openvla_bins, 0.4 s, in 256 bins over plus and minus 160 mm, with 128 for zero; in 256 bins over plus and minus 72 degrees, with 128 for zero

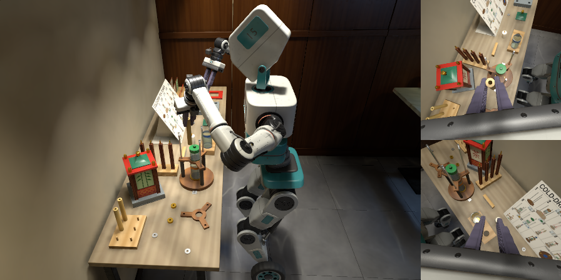R -32 -285 1659, -35 91 22, -66 -41 63, 28. L -95 -75 1267, -16 47 87, 93 -23 29, 19. Base. Camera 1060, -3 -83 -56

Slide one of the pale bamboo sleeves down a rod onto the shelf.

128 128 128 128 128 128 56 156 101 142 129 140 136 19 128 128 128
